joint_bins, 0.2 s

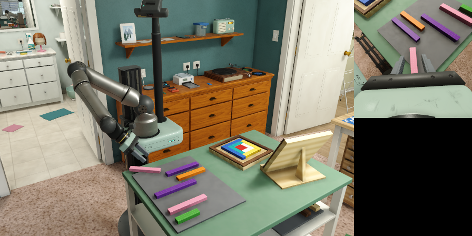R joints 120 55 78 142 -16 30 98, 320 -135 89, 47 55 -69, 76 -65 0, 46. Torso joints 537. Base. Camera 1396 -595 783, -79 47 -40, 52 86 -2

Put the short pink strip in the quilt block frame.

137 134 121 125 122 137 118 107 128 128 128 128
